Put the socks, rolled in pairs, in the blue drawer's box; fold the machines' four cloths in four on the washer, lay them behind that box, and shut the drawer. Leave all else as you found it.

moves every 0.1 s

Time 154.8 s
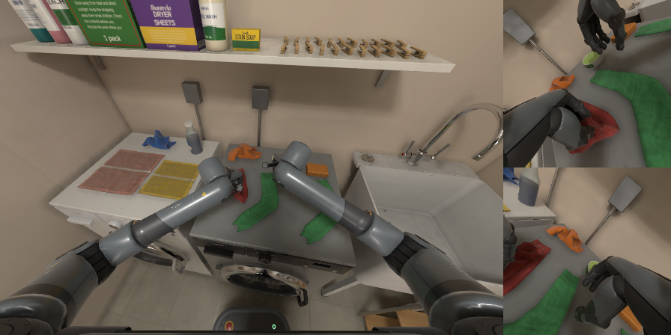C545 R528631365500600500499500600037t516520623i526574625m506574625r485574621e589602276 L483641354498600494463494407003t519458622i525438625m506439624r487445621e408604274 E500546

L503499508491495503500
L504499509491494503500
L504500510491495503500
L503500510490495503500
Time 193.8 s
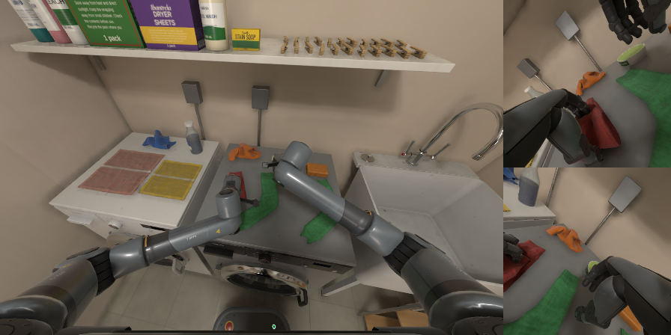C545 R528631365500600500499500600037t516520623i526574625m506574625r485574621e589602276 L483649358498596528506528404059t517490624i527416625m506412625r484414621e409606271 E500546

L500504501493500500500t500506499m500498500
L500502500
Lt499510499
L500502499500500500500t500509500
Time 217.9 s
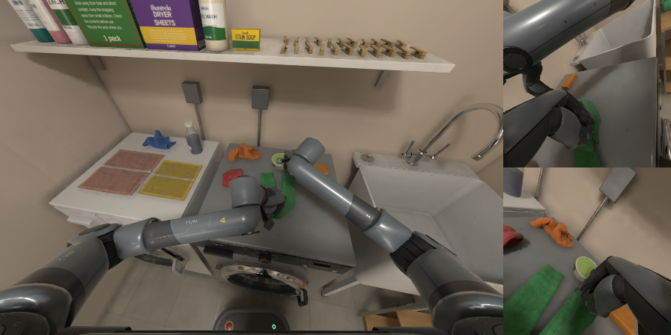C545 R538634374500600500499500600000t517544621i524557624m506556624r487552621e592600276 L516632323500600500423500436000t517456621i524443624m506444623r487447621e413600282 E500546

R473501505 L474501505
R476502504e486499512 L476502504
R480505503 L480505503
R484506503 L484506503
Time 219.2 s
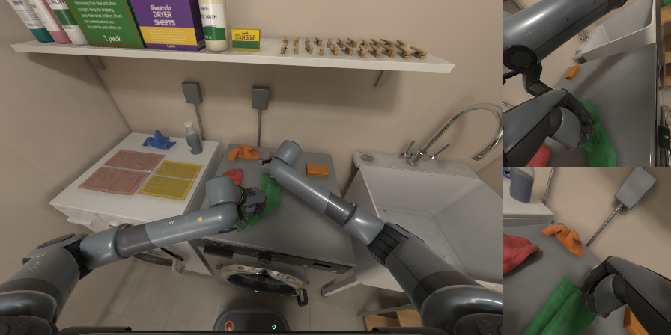C545 R524638376500600500498500600000t517544621i524557624m506556624r487552621e582601282 L502636326500600500423500436000t517456621i524443624m506444623r487447621e401597275 E500546

R498507500 L498506501
R497509500 L497510500
R496509501 L497510500
R496509501 L496508500
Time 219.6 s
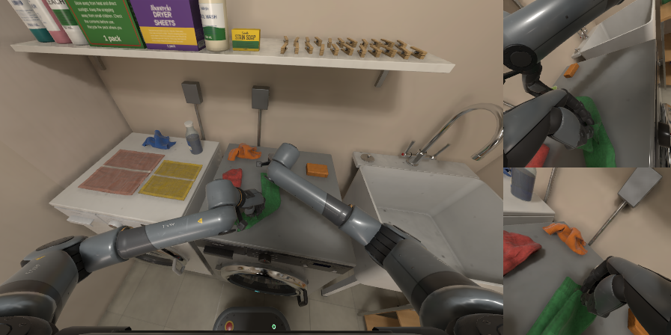C545 R523642376500600500498500600000t517544621i524557624m506556624r487552621e581602282 L501640326500600500423500437000t517456621i524443624m506444623r487447621e400598273 E500546

R495508501 L494507501
R494507501 L494506501
R494506501 L494505501
R494505501 L494505502
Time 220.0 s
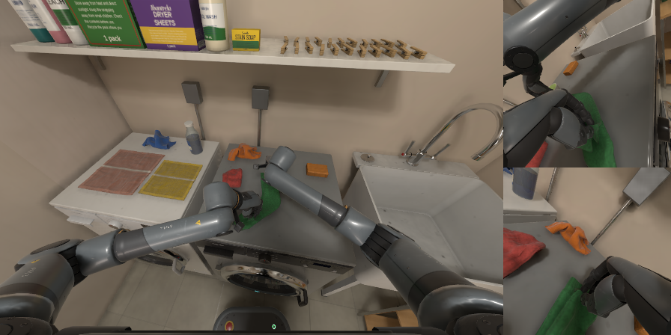C545 R521645377500600500498500600000t517544621i524557624m506556624r487552621e578603282 L499643326500600500423500437000t517456621i524443624m506444623r487447621e399598272 E500546

R494506501 L494505502
R495507501 L495504501
R496507501 L496503500
R497507501 L498502500
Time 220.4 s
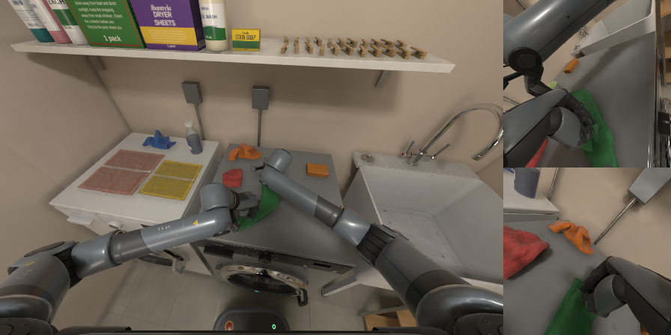C545 R519648377500600500498500600000t517544621i524557624m506556624r487552621e576603282 L497645327500600500423500436000t517456621i524443624m506444623r487447621e398597270 E500546

R497507500 L499502500
R497507500 L498502500
R497507500
R497505500 L498501500
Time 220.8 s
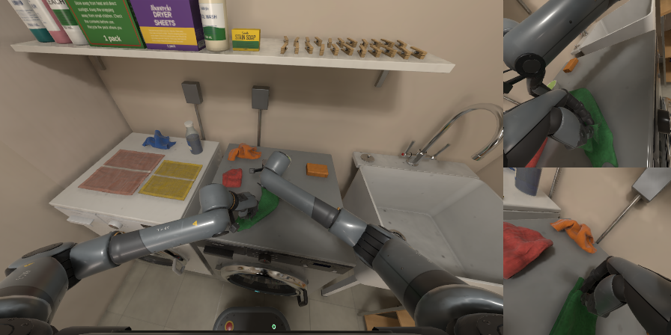C545 R517651378500600500498500600000t517544621i524557624m506556624r487552621e575604282 L496645327500600500423500436000t517456621i524443624m506444623r487447621e397597270 E500546

R499504500 L498502500
R500503500
hold
hold
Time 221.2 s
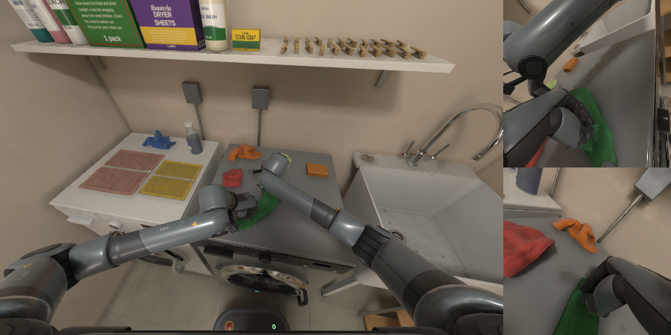C545 R517652378500600500498500600000t517544621i524557624m506556624r487552621e574604282 L495646327500600500423500436000t517456621i524443624m506444623r487447621e397597270 E500546

hold
R500500501t501509497i499492497m500497499r500501500
R500500502t500498500i500500499m500503500r499508501
R500500503t500485502i501509500m500510500r499514501
R500500503t500481503i501512501m500512501r499511500
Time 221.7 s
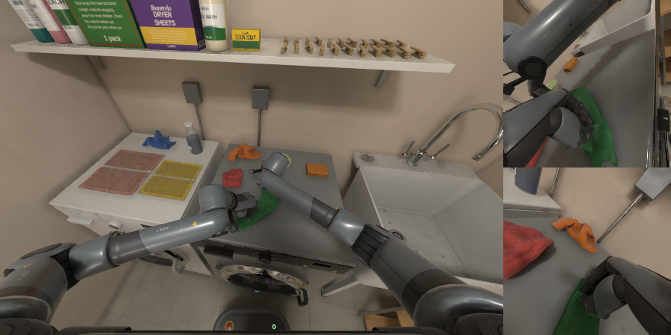C545 R517652378500600500498500600008t517537622i525561624m506562624r486562621e574604283 L495646327500600500423500436000t517456621i524443624m506444623r487447621e397597270 E500546

R500499503t500482502i501512501m500510501r499509499
R500499502t500491501i501506501r499506500
R500500502i500501500
R500500502r500502500
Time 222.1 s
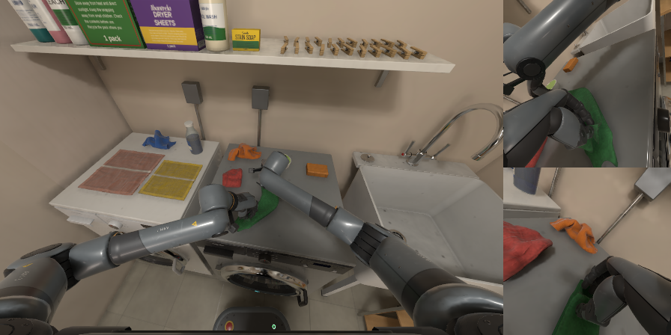C545 R517652380500600500498500600028t517524623i526569625m506569625r485569621e573604283 L495646327500600500423500436000t517456621i524443624m506444623r487447621e397597270 E500546

R500500502
R500499502
R499498502
R499497502
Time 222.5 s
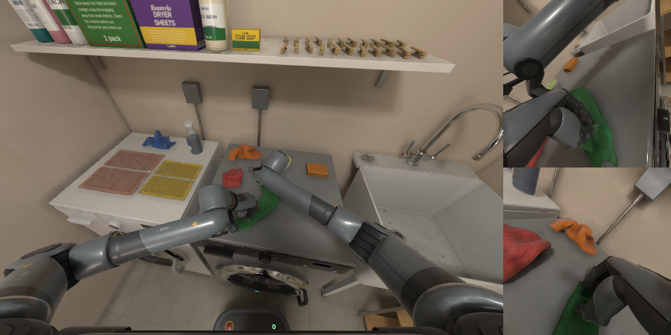C545 R517652381500600500498500600028t517524624i526569625m506569625r485569621e573603284 L495646327500600500423500436000t517456621i524443624m506444623r487447621e397597270 E500546

R500494501
R500491500
R500488500
R501487500
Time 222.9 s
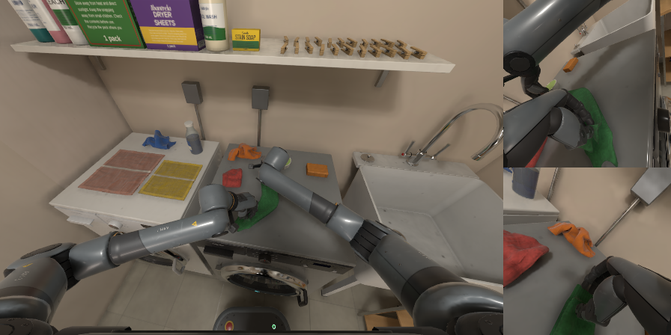C545 R517647381500600500498500600028t517524624i526569625m506569625r485569621e573603285 L495646327500600500423500436000t517456621i524443624m506444623r487447621e397597270 E500546

R505487498e508496502
R510487495500501500500
R519489491
R527490487500501500500
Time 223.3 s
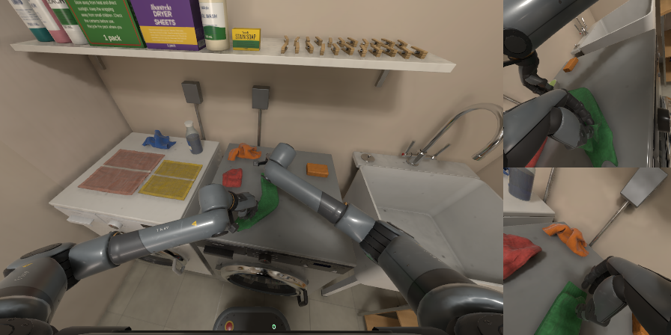C545 R523642378500600500499500600028t517524624i526569625m506569625r485569621e579602283 L495646327500600500423500436000t517456621i524443624m506444623r487447621e397597270 E500546

R534491483499502500500
R538490481499502500500
R539491480500502500500 L500500500
R539491480500502500500
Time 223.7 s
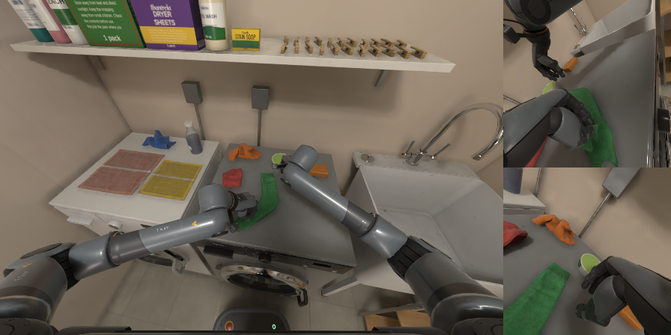C545 R539638369500600501503500600028t517524624i526569625m506569625r485569621e591602274 L495646327500600500423500436000t517456621i524443624m506444623r487447621e397597270 E500546

R539491480500502500500e530493476
R539491480499502500500
R539491480499502500500
R539491481500502500500
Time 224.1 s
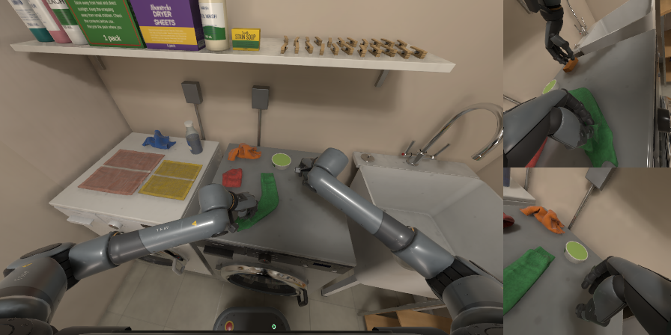C545 R554634362500600500505500600028t517524624i526569625m506569625r485569621e603599262 L495646327500600500423500437000t517456621i524443624m506444623r487447621e397597270 E500546

R539491481500502499500
R536491482499502499500
R522495489499502500500
R507499496
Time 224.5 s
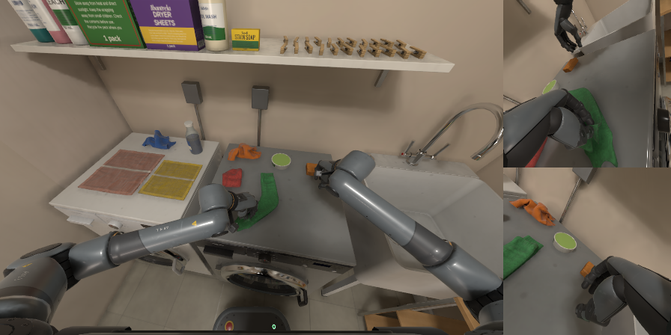C545 R569631355500600500509500600028t517524624i526569625m506569625r485569621e611595252 L495646327500600500423500436000t517456621i524443624m506444623r487447621e397597270 E500546

R500500500
hold
hold
hold
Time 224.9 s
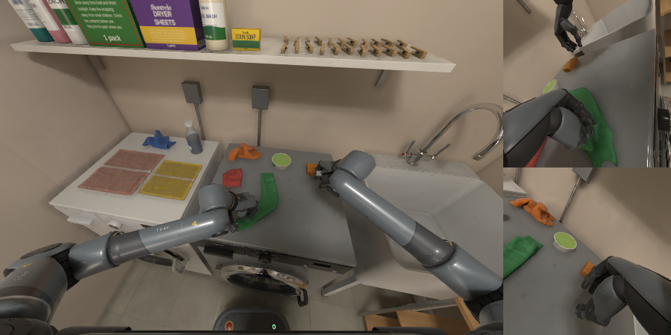C545 R569631354500600500509500600028t517524624i526569625m506569625r485569621e611595252 L495646327500600500423500436000t517456621i524443624m506444623r487447621e397597270 E500546

L503500502496500504500
L505500505491500509500e515492527
L507500506490500512500
L507500506490500512500
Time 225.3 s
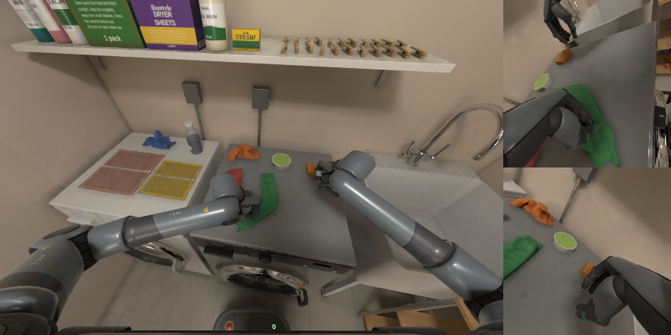C545 R569631354500600500509500600028t517524624i526569625m506569625r485569621e611595252 L497646328486598488424482438000t517456621i524443624m506444623r487447621e402595278 E500546

L507500505490500512500
L506500505491501512500
L506501504492501511500
L506503504492500510500
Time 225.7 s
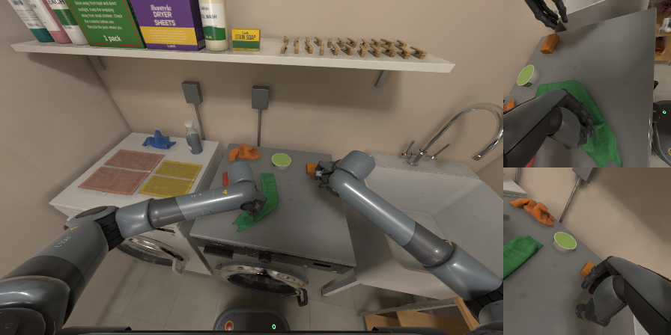C545 R569631354500600500509500600028t517524624i526569625m506569625r485569621e611595252 L499646330469592475429461442000t517456621i524443624m506444623r487447621e413592289 E500546

L506504505492500509500
L505504505493500509500
L505505504493500509500
L505505503493500508500
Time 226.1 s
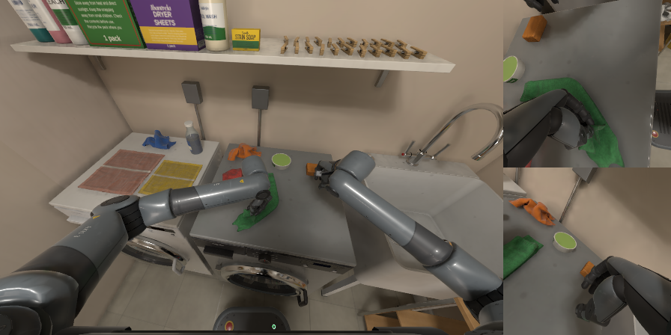C545 R569631354500600500509500600028t517524624i526569625m506569625r485569621e611595252 L501648332457583465435445447000t517456621i524443624m506444623r487447621e424590295 E500546

L503502502496500505500
hold
hold
hold
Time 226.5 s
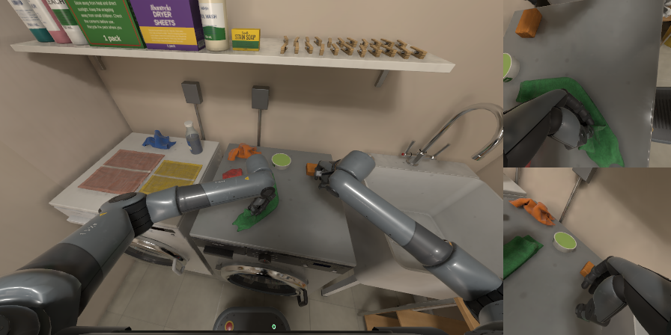C545 R569631354500600500509500600028t517524624i526569625m506569625r485569621e611595252 L502649332455581463437442449000t517456621i524443624m506444623r487447621e427590297 E500546

hold
Lt502490496i499508497r500499500
L501500501t501499499i500503499m500499500r500495500
L501499501t500510502i500496500m500494501r499492500
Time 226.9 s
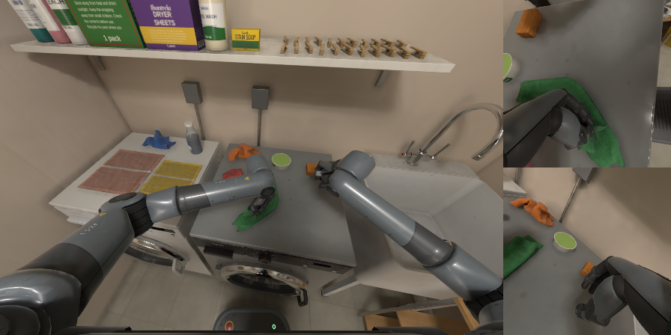C545 R569631354500600500509500600028t517524624i526569625m506569625r485569621e611595252 L502649332455581463437442449000t517457621i524443624m506444623r487446621e427590297 E500546

Lt500513502i501494500m500493501r499492499
L500499500t500514503i501493501m500494501r499493500
L501498501t500507501i500496501
hold
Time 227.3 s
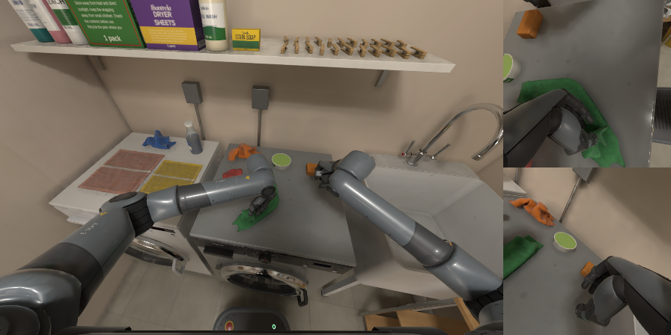C545 R569631354500600500509500600028t517524624i526569625m506569625r485569621e611595252 L502648333455581463437442449017t517470624i525436625m506437625r486437621e428590297 E500546

L502499501501500499500
L502499502502500498500
L503498503502500497500
L503498503503500496500
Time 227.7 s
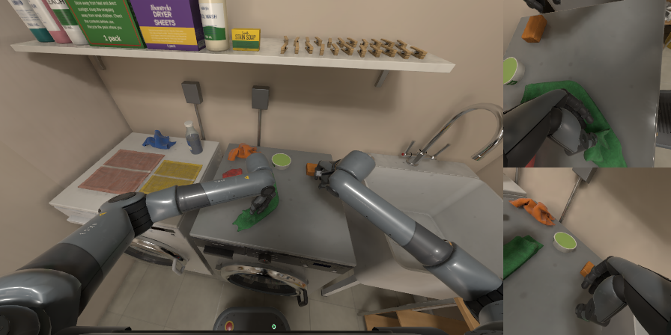C545 R569631354500600500509500600028t517524624i526569625m506569625r485569621e611595252 L503647334458584466435446447017t517470623i525436625m506436625r486436621e427590297 E500546

L504499503503500496500
L504499503503500496500
L503497502504500496500t500503500i500497500m500497500r500497500
L502494502504500495500t500505500i501495500m500494500r499494500
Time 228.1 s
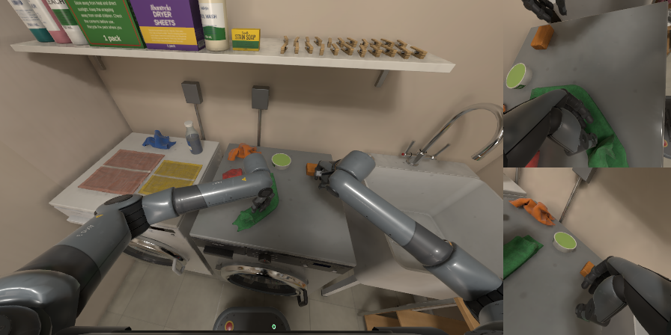C545 R569631354500600500509500600028t517524624i526569625m506569625r485569621e611595252 L505646335463588470432453444020t517471623i525435625m506435625r486435621e425590296 E500546

L501491501504500495500m500495500
L500490500504500495500t500503500
L500489499504499495500r500499500
L498490498504499495500
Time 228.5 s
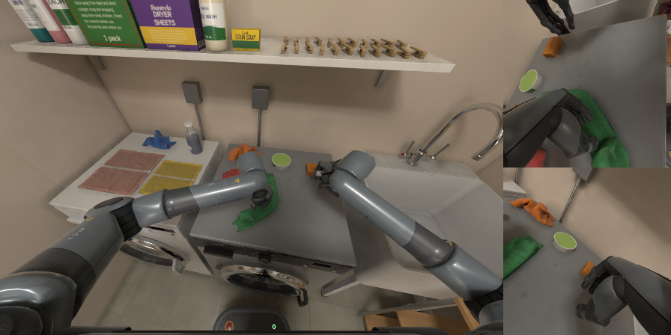C545 R569631354500600500509500600028t517524624i526569625m506569625r485569621e611595252 L505642335471592476429462441027t517475623i525431625m506431625r485430621e421591294 E500546

L496491497505500494500
L492493494506500493500
L488495490506500492500
L485497487506500492500
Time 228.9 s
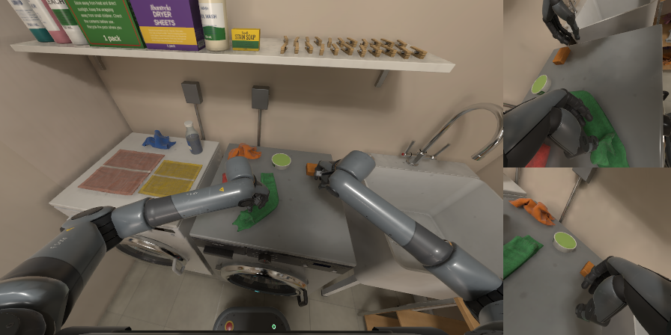C545 R569631354500600500509500600028t517524624i526569625m506569625r485569621e611595252 L502639332481597484425475438027t517475623i525431625m506431625r485430621e412592288 E500546

L483498486507500492500
L483498486507500491500
L483498486507500491500
L483498486507500492500
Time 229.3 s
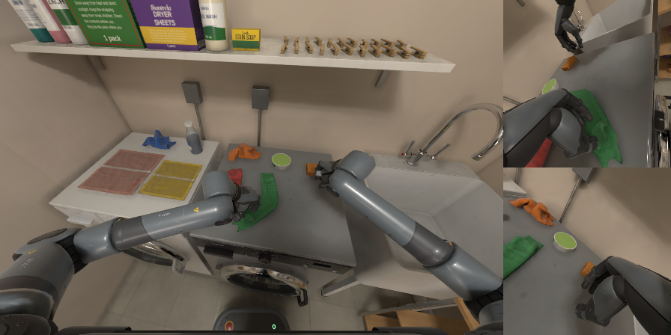C545 R569631354500600500509500600028t517524624i526569625m506569625r485569621e611595252 L495638327494600496423493437027t517475623i525431625m506431625r485430621e399594276 E500546

L484498487506500492500
L490499492503500495500
L497500497
L500500500500500500500
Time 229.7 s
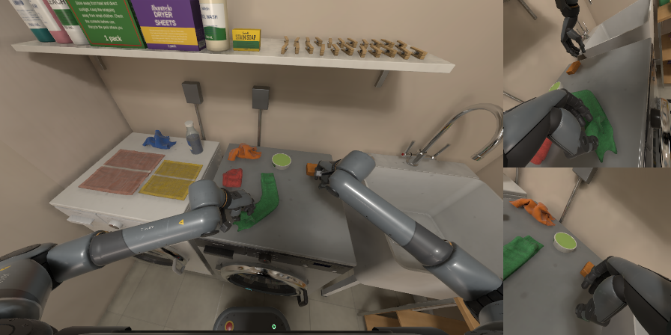C545 R569631355500600500509500600028t517524624i526569625m506569625r485569621e611595252 L492638324500600500423500437027t517475623i525431625m506431625r485430621e392593268 E500546

hold
L500501500
L500506500501500499500e499500499
L500512500502500498500
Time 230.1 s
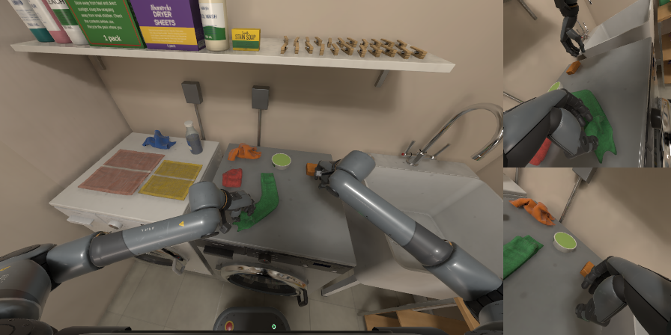C545 R569631355500600500509500600028t517524624i526569625m506569625r485569621e611595252 L492640324501600501423502437027t517475623i525431625m506431625r485430621e392593268 E500546

L500514501502500497500
L501514500502500497500
L501514500502500497500
L500513500502500498500
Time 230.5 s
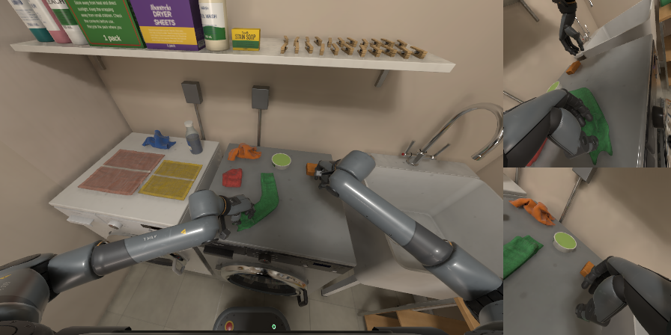C545 R569631354500600500509500600028t517524624i526569625m506569625r485569621e611595252 L492646324506600504423507437027t517475623i525431625m506431625r485430621e392596264 E500546

L500511500502500499500
L500509500
L500508500
L501507500
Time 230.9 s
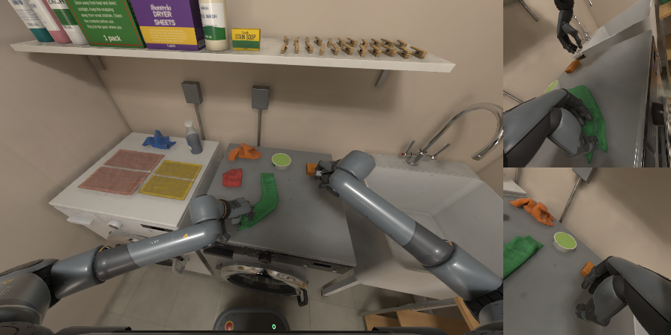C545 R569631354500600500509500600028t517524624i526569625m506569625r485569621e611595252 L492649324506600505423508437027t517475623i525431625m506431625r485430621e392598262 E500546

L500506500
L499505499
L500505499
L500505500
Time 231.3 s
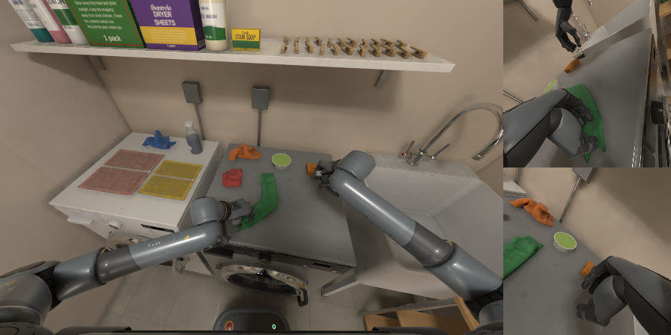C545 R569631355500600500509500600028t517524624i526569625m506569625r485569621e611595252 L492651325506600506423509437027t517475623i525431625m506431624r485430621e393599261 E500546

L500505500
Li500499500
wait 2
L500505500500500499500t500498500i500501500r500505500
L500505500501500498500t500493499i500503500m500502500r501506500
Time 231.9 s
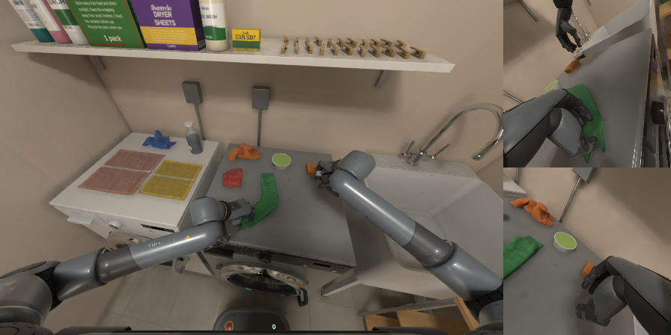C545 R569631355500600500509500600028t517524624i526569625m506569625r485569621e611595252 L492651325507600506423510437027t517475623i525432624m506431624r485431621e393599261 E500546

L501505501501500498500t500496500i500504500m500504500r500504500
L501505501502500498500t500496500i500502500m500501500r500503500
L501505501502500498500t500501501m500501500r500502500
L501505501501500498500t500498500i500504500m500504500r500504500
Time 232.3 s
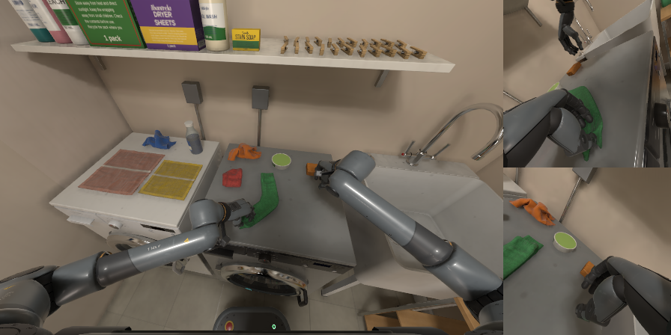C545 R569631355500600500509500600028t517524624i526569625m506569625r485569621e611595252 L493651325511599509423514438018t517470623i525435624m506434624r486436621e393600259 E500546

L501505501502500497500t500498501
L501506502502500497500t500497500m500504500r500505500
L501506502502499497500i500504500m500504500
L501506502502499498500t500498500i500504500m500504500r500505500
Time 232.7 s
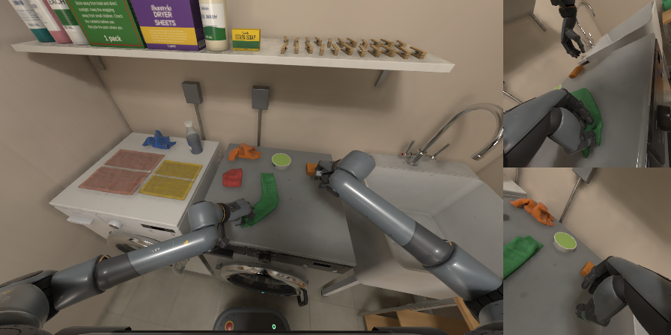C545 R569631355500600500509500600028t517524624i526569625m506569625r485569621e611595252 L494652326515598512424519438010t517466623i525439624m506439624r486441621e393601257 E500546

L501505501501500498500t500499501i500504500m500504500r501506500
L501506501501500497500t500499501i500504500m500504500
Lt500499501i500504500m500504500r501506500
Lt500498501i500504500m500504500r501506500
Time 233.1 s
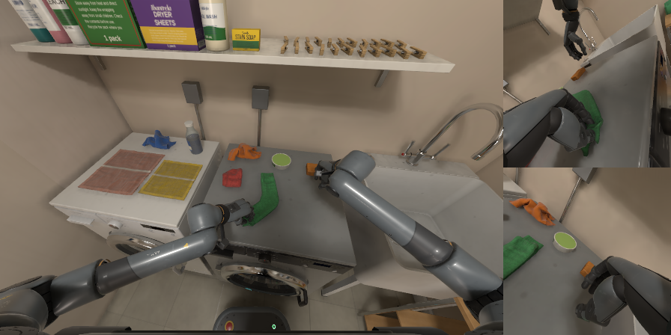C545 R569631355500600500509500600028t517524624i526569625m506569625r485569621e611595252 L494652326518597514425523439002t516462623i524444625m506444624r487447621e393602256 E500546

Lt500498501i500505500m500504500
L499506501t500497500i499505500m500504500
Lt500496500i499506499m500505500
Lt500495500i499507499m500505500
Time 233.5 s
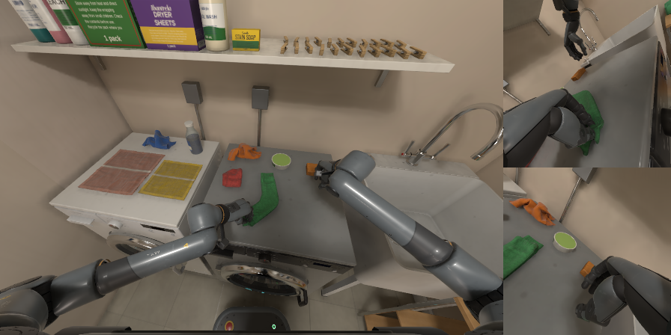C545 R569631355500600500509500600028t517524624i526569625m506569625r485569621e611595252 L495651327518597515425524439000t516461624i524446626m506447625r487452622e393602256 E500546

Lt501499500i500503499m500506500
Lt501490497i499509497m500504498
L498507500t502481493i499513495m500507496
L498507500t503475491i499515494m500508496
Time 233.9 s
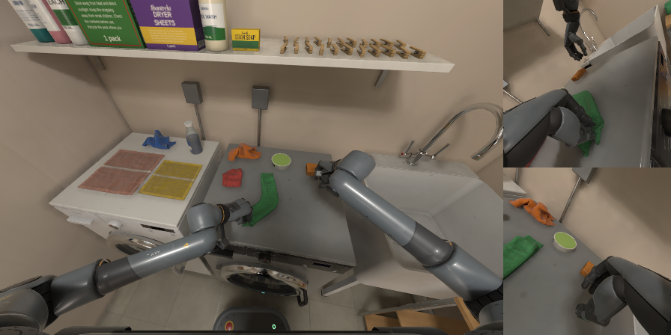C545 R569631355500600500509500600028t517524624i526569625m506569625r485569621e611595252 L495651327518597515425524439000t516462625i524448625m506449625r487452621e393602256 E500546

L499504501498500502500m500508496
L500500501497500504500
L501497502496500505500i499515494
L502494502496500505500
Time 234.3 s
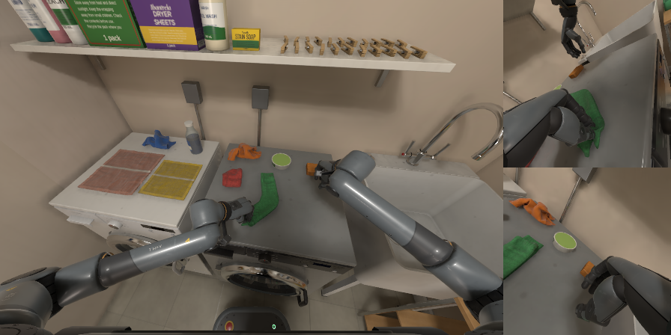C545 R569631354500600500509500600028t517524624i526569625m506569625r485569621e611595252 L495650327513599510424516438000t516461625i524448625m506449626r487452621e394600259 E500546

L504491504496500506500t504475490
L506488505495500507500
L507487506494500507500
L507488505494500507500
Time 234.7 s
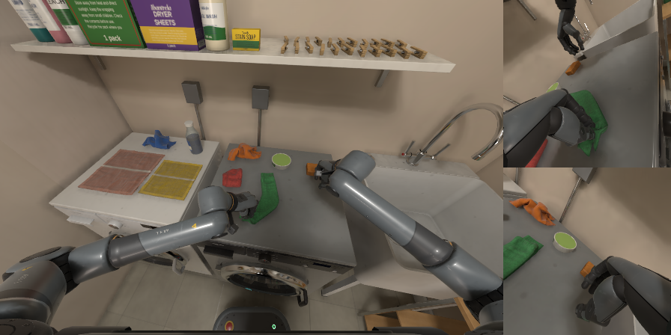C545 R569631354500600500509500600028t517524624i526569625m506569625r485569621e611595252 L497645328503600503423504437000t516461625i524448625m506449626r487452621e397598268 E500546

L504493503496500505500
hold
hold
hold
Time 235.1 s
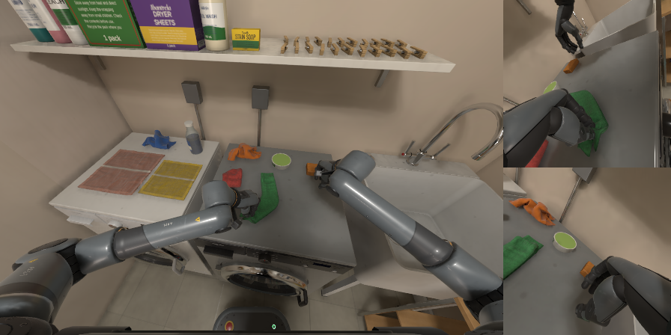C545 R569631355500600500509500600028t517524624i526569625m506569625r485569621e611595252 L498644329500600500423500437000t516461625i524448625m506449626r487452621e399597272 E500546

hold
hold
L503498503497500503500
L506496505495499506500
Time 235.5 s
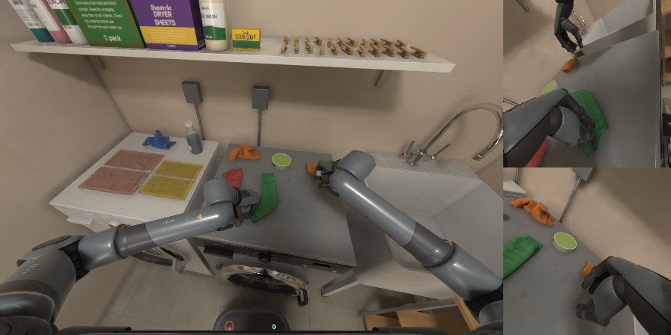C545 R569631355500600500509500600028t517524624i526569625m506569625r485569621e611595252 L498644330497600497423496437000t516461625i524448625m506449626r487452621e400597274 E500546

L508496507494499507500
L508497507494500508500
L508497506494500508500
L507498506494499507500
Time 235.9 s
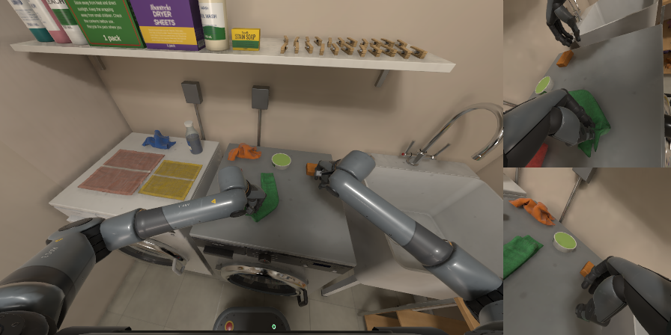C545 R569631354500600500509500600028t517524624i526569625m506569625r485569621e611595252 L501643332485598488425481437000t516461625i524448625m506449626r487452621e407595283 E500546

L507499506494499506500
L507500506494500506500
L507500506494500507500
L507500506495500507500
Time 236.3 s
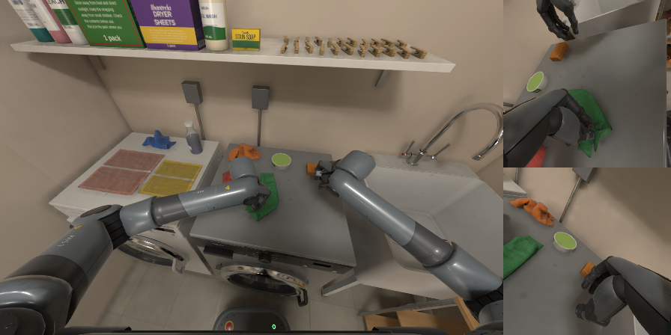C545 R569631354500600500509500600028t517524624i526569625m506569625r485569621e611595252 L504642334476595479428468439000t516461625i524448625m506448626r487452621e415593290 E500546

L507501505495500507500
L506502505494500507500
L507503506494500508500
L507504506494500508500
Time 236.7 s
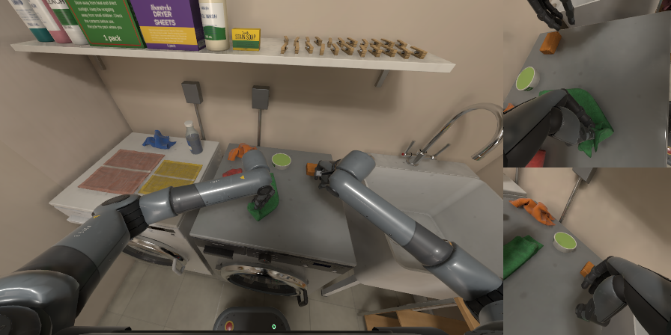C545 R569631354500600500509500600028t517524624i526569625m506569625r485569621e611595252 L507643337465589471432455442000t516461625i524448625m506448626r487452621e425590296 E500546

L507504506494500507500
L506504505494500507500
L505505504495500506500
L504506504495500506500
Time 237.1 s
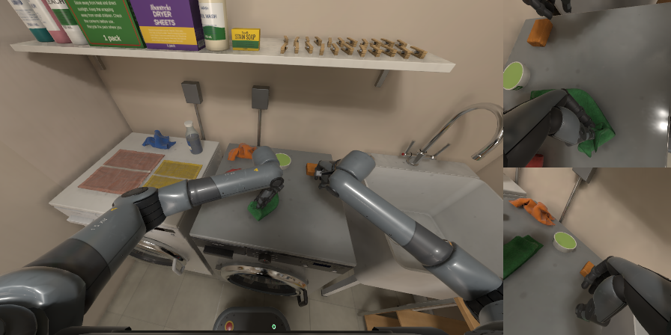C545 R569631354500600500509500600028t517524624i526569625m506569625r485569621e611595252 L509645338456582463437443447000t516461624i524448625m506448626r487452621e434588299 E500546

L503506503495500506500
L504506503496500505500
L503506503496500505500
L503505502496500505500
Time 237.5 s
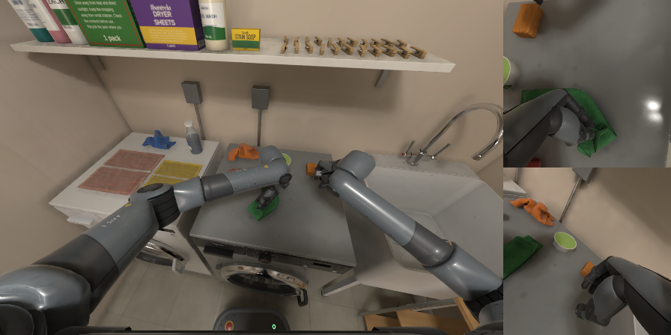C545 R569631354500600500509500600028t517524624i526569625m506569625r485569621e611595252 L510648340450575457443434451000t516461624i524448625m506448626r487452621e443586301 E500546

L502503501
hold
hold
hold
